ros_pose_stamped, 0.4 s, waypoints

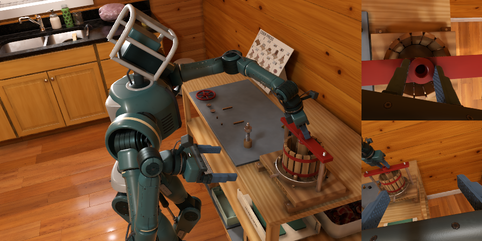R 354 -330 438, 87 39 -31, 41 -91 0, 110. L 636 67 259, 39 7 -92, 17 -98 0, 39. Base. Camera 414 -1013 1047, -20 81 -55, 98 17 -10
right_pose: {position: {x: 0.3538, y: -0.3297, z: 0.4382}, orientation: {x: -0.792, y: -0.171, z: -0.572, w: 0.122}}
right_gripper: {position: 0.1100}
left_pose: {position: {x: 0.6359, y: 0.0666, z: 0.2587}, orientation: {x: -0.975, y: -0.086, z: -0.204, w: 0.018}}
left_gripper: {position: 0.0385}
base: {forward: 0.0000, left: 0.0000, turn_left: 0.000}

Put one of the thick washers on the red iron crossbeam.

right_pose: {position: {x: 0.3529, y: -0.3299, z: 0.4385}, orientation: {x: -0.792, y: -0.171, z: -0.573, w: 0.122}}
left_pose: {position: {x: 0.6353, y: 0.0659, z: 0.2567}, orientation: {x: -0.975, y: -0.086, z: -0.204, w: 0.018}}
left_gripper: {position: 0.0525}
